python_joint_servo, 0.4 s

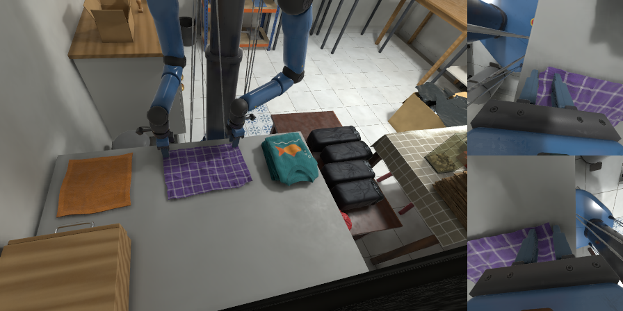R joints 1 -23 112 0 -89 -106, 295 -218 20, 1 0 -100, -97 -25 -1, 30. L joints -48 -29 116 -1 -87 -18, 198 91 21, 2 0 -100, 91 42 2, 28. Torso joints 747. Base. Camera 921 42 900, -59 5 -81, -6 99 10
right.servo_j([0.016, -0.394, 1.960, 0.003, -1.552, -1.842])
right.gripper.move(0.030)
left.servo_j([-0.833, -0.511, 2.033, -0.015, -1.512, -0.308])
left.gripper.move(0.028)
torso.move(0.747)
base.move(0.000, 0.000, 0.000)

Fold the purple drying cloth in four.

right.servo_j([0.017, -0.388, 1.928, 0.003, -1.527, -1.839])
left.servo_j([-0.838, -0.505, 2.001, -0.018, -1.487, -0.302])
